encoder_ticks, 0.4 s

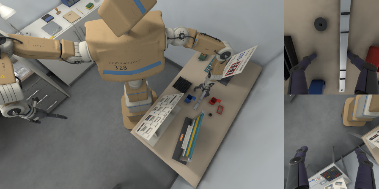R joints -16 133 7 106 -64 35 34, 317 -487 448, 0 0 -100, 0 100 0, 126, tips 0 -74 146, 0 74 147. L joints 45 71 -122 76 -14 0 -36, 145 567 16, 0 0 -100, 72 69 0, 84, tips 0 50 146, 0 -50 147. Torso joints 646. Base. Camera 575 18 1149, -41 2 -91, 16 99 -5
1869,3561,2128,3254,1322,2452,2429,126,0,-74,146,0,74,147,2557,2854,658,2914,1892,2049,1638,84,0,50,146,0,-50,147,646,0,0,2048

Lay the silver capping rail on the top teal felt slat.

1868,3562,2129,3253,1322,2452,2429,126,0,-74,146,0,74,147,2618,2898,673,2925,1822,2076,1605,65,0,51,146,0,-29,131,646,0,0,2048
